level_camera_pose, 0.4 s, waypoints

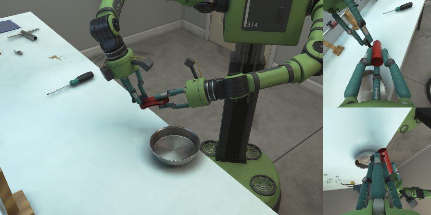R -71 577 816, 36 93 -7, 2 6 100, 24. L -1 590 820, -92 35 20, 21 0 98, 27. Camera 712, 0 60 80, 100 0 0
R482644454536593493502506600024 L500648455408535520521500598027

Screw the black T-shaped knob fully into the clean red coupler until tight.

R483644454536593493583471548000 L500647455408534520521500598000
